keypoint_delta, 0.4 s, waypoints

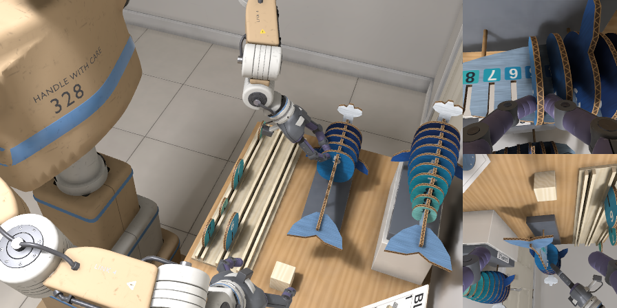R 58 799 457, 40 67 62, -84 0 55, 89, tips 0 -53 146, 0 53 146. L 223 857 822, 69 72 -9, 21 -9 97, 3, tips 0 10 147, 0 -9 147. Base. Camera 1007, 0 73 69, 100 0 0

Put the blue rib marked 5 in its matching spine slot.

R500500500497500502504500497t500500500i500500500 L500500500503500508499502492t500505499i500496500 B500500500
